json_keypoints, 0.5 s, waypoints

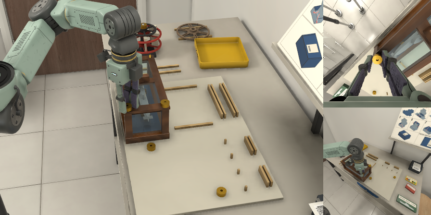R 556 29 151, -1 0 -100, 73 68 -1, 24. Base. Camera 458 -913 891, 16 76 -62, 98 -20 0
{"arm": {"points": [556.7, 29.2, 270.9, 539.9, 13.7, 151.1, 572.3, 44.0, 150.8]}, "base": [0.0, 0.0, 0.000]}

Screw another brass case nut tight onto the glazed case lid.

{"arm": {"points": [556.5, 28.3, 270.9, 539.6, 4.6, 150.8, 574.4, 52.6, 151.0]}}
